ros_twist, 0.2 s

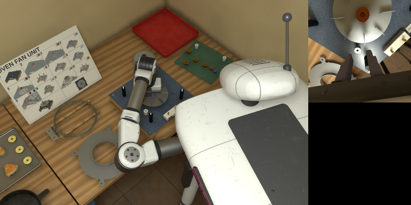R 534 189 159, 1 0 -100, -29 -96 0, 31. Base. Camera -236 426 1311, 53 -18 -83, -32 -95 0

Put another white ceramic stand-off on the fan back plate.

twist: {linear: {x: 0.130, y: -0.147, z: 0.114}, angular: {x: 0.00, y: -0.01, z: 0.19}}
gripper: {position: 0.031}
cmd_vel: {linear: {x: 0.000, y: 0.000}, angular: {z: 0.00}}
